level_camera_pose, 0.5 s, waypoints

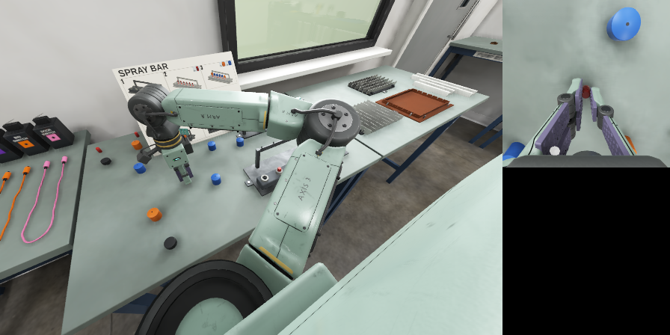R -209 422 337, 0 100 0, 49 0 -87, 10. Base. Camera 454, 0 74 67, 100 0 0
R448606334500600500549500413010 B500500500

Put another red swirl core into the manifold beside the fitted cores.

R452594335500600500549500413000
